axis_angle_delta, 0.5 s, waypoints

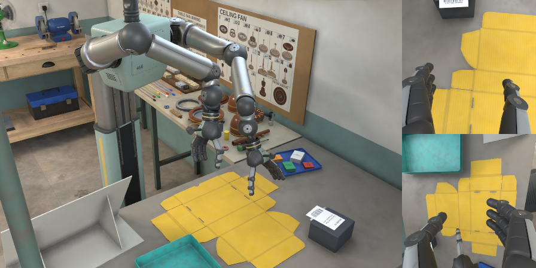R 581 -178 1060, 12 -25 -96, -96 22 -18, 76, tips 0 -53 145, 23 42 146, 0 42 146, -23 42 146. L 722 7 910, 44 -8 -89, -26 -97 -4, 126, tips 0 76 145, 23 -74 147, 0 -74 147, -23 -74 147. Base. Camera 1297 -1147 1834, -53 69 -48, 79 61 0

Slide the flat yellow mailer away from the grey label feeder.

right position: 8.0 -6.4 -10.1; rotation: -0.22 0.02 0.97 36.3; gripper: 5.1; thumb: 0.0 1.8 0.0; index: 0.0 -0.8 0.0; middle: 0.0 -0.8 0.0; ring: 0.0 -0.8 0.0
left position: 0.0 -0.1 -2.8; rotation: -0.55 0.83 -0.03 0.4
base: 0.0 0.0 0.0
